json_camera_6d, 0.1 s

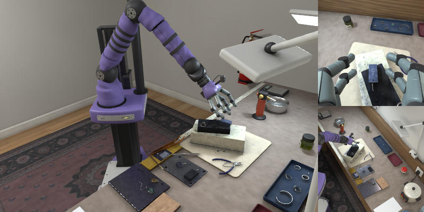R 302 18 1013, 63 77 -4, -56 42 -72, 62, tips 18 -39 147, 18 39 146, -18 39 146, -18 -39 146. Camera 679, -5 -88 -47
{"arm": {"position": [0.302, 0.018, 1.013], "rotation": [0.537, -0.480, -0.694, -0.557, 0.416, -0.719], "gripper": 0.062, "thumb": [0.018, -0.039, 0.147], "index": [0.018, 0.039, 0.146], "middle": [-0.018, 0.039, 0.146], "ring": [-0.018, -0.039, 0.146]}}

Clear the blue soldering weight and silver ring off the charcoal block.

{"arm": {"position": [0.304, 0.015, 1.015], "rotation": [0.542, -0.483, -0.688, -0.548, 0.417, -0.725], "gripper": 0.062, "thumb": [0.018, -0.039, 0.147], "index": [0.018, 0.039, 0.146], "middle": [-0.018, 0.039, 0.146], "ring": [-0.018, -0.039, 0.146]}}
